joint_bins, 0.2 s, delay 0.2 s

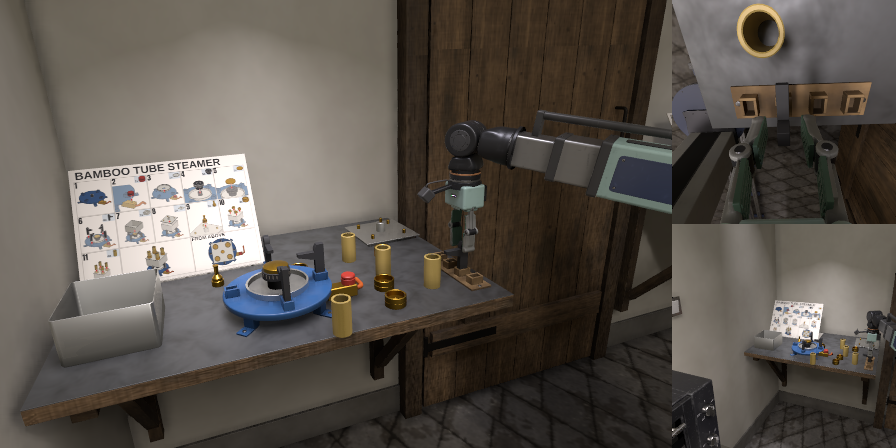R joints 57 99 51 50 0 -99 -57, 355 -463 84, 0 0 -100, 1 -100 0, 34. Torso joints 537. Base. Camera 891 293 430, -29 -90 -31, -95 32 -5

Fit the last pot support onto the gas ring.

128 128 128 128 128 128 128 90 128 128 128 128
